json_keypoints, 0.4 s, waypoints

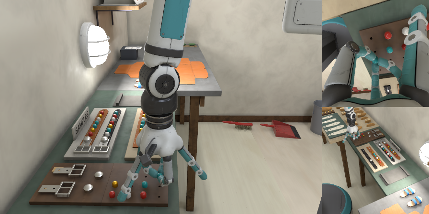R 374 329 20, 0 0 -100, 74 -68 0, 9, tips 0 -12 132, 100 -32 140, 8 10 132, -8 11 132, -101 -33 140. Base. Camera 134 798 437, 41 -82 -40, -90 -44 -1
{"arm": {"points": [373.9, 328.6, 139.5, 363.4, 339.0, 19.6, 385.1, 319.0, 19.5], "thumb": [0.0, -12.3, 131.7], "index": [100.0, -32.3, 140.0], "middle": [7.7, 10.0, 131.7], "ring": [-7.7, 10.7, 131.7], "little": [-100.6, -32.6, 139.5]}, "base": [0.0, 0.0, 0.000]}

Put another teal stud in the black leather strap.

{"arm": {"points": [394.5, 286.4, 158.8, 386.5, 292.6, 38.8, 402.8, 281.0, 38.8], "thumb": [0.0, -7.8, 128.6], "index": [99.2, -31.8, 141.0], "middle": [4.9, 6.4, 128.6], "ring": [-4.7, 7.1, 128.6], "little": [-99.6, -32.2, 140.5]}, "base": [-0.1, -0.2, 0.000]}
